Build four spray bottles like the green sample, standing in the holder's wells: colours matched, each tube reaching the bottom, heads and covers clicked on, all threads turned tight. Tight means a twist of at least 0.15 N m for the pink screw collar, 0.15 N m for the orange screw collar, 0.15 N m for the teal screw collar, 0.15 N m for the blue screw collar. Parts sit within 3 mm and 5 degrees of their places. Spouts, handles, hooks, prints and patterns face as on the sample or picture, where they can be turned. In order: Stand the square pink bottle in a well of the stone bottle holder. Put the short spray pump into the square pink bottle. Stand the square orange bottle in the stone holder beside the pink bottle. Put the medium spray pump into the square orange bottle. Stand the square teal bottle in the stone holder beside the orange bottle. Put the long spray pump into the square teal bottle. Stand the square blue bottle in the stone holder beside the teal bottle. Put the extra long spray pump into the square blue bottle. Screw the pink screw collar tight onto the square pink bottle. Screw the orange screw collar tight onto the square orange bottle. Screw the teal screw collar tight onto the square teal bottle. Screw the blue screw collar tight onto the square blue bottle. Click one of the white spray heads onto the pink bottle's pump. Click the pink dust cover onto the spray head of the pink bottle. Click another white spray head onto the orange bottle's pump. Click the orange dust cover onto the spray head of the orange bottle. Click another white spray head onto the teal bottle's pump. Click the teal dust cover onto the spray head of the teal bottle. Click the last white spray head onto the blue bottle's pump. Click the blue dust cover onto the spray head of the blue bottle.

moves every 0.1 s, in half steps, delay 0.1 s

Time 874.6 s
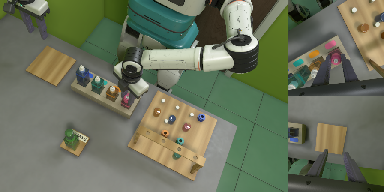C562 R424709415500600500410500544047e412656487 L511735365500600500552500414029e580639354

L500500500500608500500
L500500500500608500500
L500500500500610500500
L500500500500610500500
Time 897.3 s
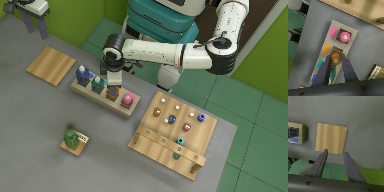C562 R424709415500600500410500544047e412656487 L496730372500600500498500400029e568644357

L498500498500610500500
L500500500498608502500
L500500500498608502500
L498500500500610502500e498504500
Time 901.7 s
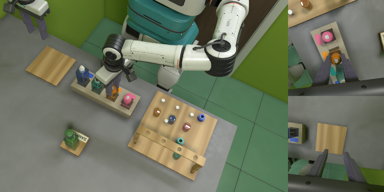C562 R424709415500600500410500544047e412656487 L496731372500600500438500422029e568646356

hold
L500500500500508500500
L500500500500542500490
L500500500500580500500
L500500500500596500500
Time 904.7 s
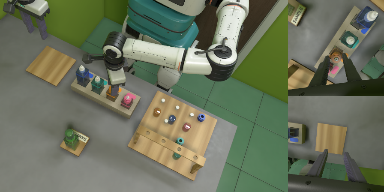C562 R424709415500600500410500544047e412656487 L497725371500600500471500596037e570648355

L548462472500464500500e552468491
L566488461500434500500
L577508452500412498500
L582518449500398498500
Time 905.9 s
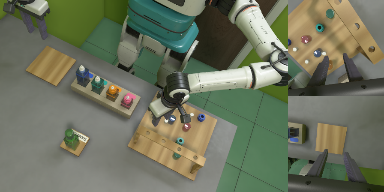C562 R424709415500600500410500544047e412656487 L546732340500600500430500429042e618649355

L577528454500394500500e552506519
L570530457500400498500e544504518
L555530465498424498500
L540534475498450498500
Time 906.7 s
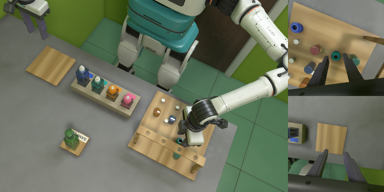C562 R424709415500600500410500544047e412656487 L564744329500600500505500400042e629654359

hold
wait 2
L498514500
L498530500
L500532500
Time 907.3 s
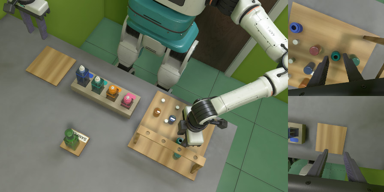C562 R424709415500600500410500544047e412656487 L564746329500600500505500400042e629655358

L500524500500500500480
hold
L500504500
hold
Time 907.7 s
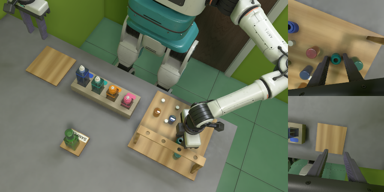C562 R424709415500600500410500544047e412656487 L564750329500600500505500400042e628656358

hold
hold
L500498500
L496488501500498500500
L489474505500492500490
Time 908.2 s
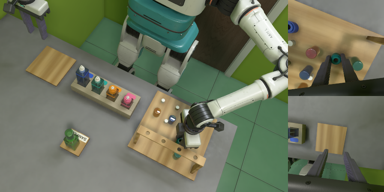C562 R424709415500600500410500544047e412656487 L564750329500600500505500400029e628656358

L469460518500476500500
L447454533500458500500
L430454541500446500500
L423456546500440500500e450472483
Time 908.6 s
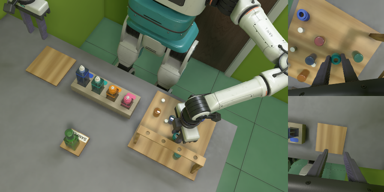C562 R424709415500600500410500544047e412656487 L556741334500600500528500404029e623652356

L421458548500436500500
L419460549502436500500
L419460549502436500500
L421460548500436500500
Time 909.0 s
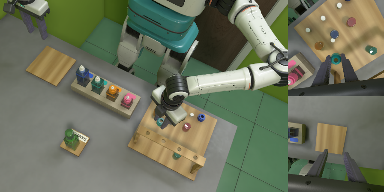C562 R424709415500600500410500544047e412657487 L538732345500600500569500427029e608647353

L419460547500436502500
L419462547500436502500
L419464547500436500500e421470503
L417468549502436500500e416470509
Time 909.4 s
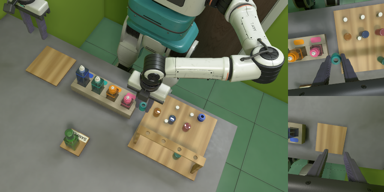C562 R424709415500600500410500544047e412656487 L520723356500600500595500468029e591641352

L416470551500436502500
L416472551500436502500
L414474551500436500500
L415476549500436500500
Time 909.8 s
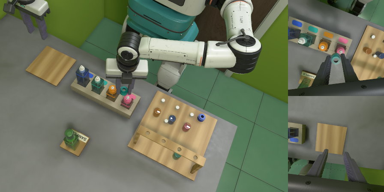C562 R424709415500600500410500544047e412656487 L502717367500600500599500516029e572636357

L417478549500436502500
L423484546500436502500
L434494539500436502500
L447502531500440502500
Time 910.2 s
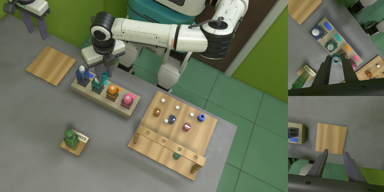C562 R424709415500600500410500544047e412656487 L484713378501600500579500561029e555634365

L467508518500452502500
L485512508500468500500
L495508503502484500500
L500504500
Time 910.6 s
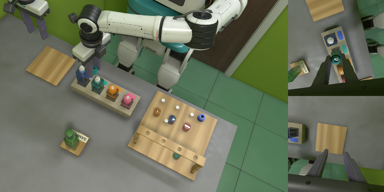C562 R424709415500600500410500544047e412656487 L478714381500600500557500583029e551634368

hold
hold
hold
L515510490
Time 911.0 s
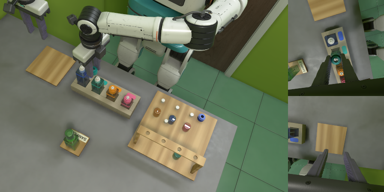C562 R424709415500600500410500544047e412656487 L478715381500600500556500583029e551635368

L526522483
L520530487
L507530495
L498526500
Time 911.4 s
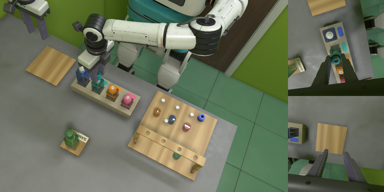C562 R424709415500600500410500544047e412656487 L482720379500600501556500583029e554636365

L498522502
L500516500
L500512500500508500500
L500508500500546500500
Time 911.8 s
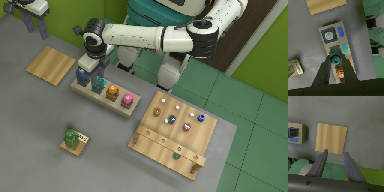C562 R424709415500600500410500544047e412656487 L482724379500600500557500582029e553638365

L500504500498586502500
L500502500500604502500
L500502498500606500500
L498502498500606500500
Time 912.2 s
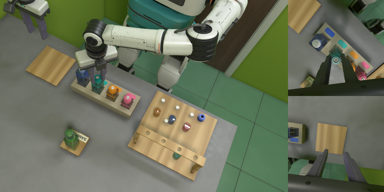C562 R424709415500600500410500544047e412656487 L481725379500600500597500523029e554642364

L500502500498608500500
L500502500498608500500
L500502498500608500500
L500502498500608500500
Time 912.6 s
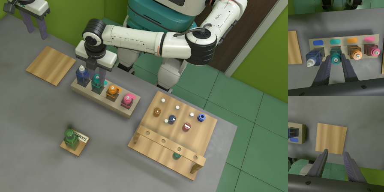C562 R424709415500600500410500544047e412656487 L481725379500600500589500453029e554644363

L500502498500608500500
L500502500500608500500
L500502500500606500500e500502500
L500502500500606500500
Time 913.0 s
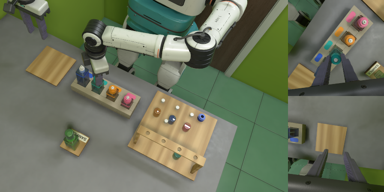C562 R424709415500600500410500544047e412656487 L481725379500600500526500404029e554647363

L500502500500608500500
L500502500500608500500
L500502500500608500500
L502502500500608500500
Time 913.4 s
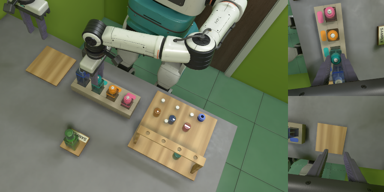C562 R424709415500600500410500544047e412656487 L481725379500600500439500420029e554649362

L502502500500608500500
L502502500500608500500
L500502500500608500500
L500502498498608500500
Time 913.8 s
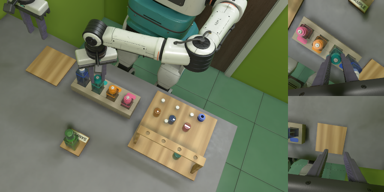C562 R424709415500600500410500544047e412656487 L481725379500600500402500480029e554650362

L500502498498608500500
L500502498500606500500
L500502498500606500500
L500502498500608500500
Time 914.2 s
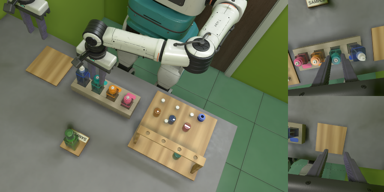C562 R424709415500600500410500544047e412656487 L482725379500600501418500557029e555652362

L500502498498608500500
L500502498498608500500
L500502498498600500500
L500502498500562500500
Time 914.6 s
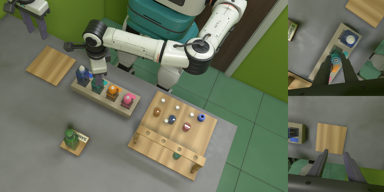C562 R424709415500600500410500544047e412656487 L482725379500600500494500600029e555654362

L500502498500522500500
hold
hold
L500502500498500500510
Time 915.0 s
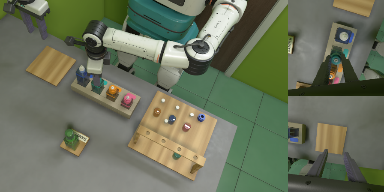C562 R424709415500600500410500544047e412656487 L482725379500600501504499600029e555654362

L500502500498500500508
hold
L500500500
L500498500500492500500
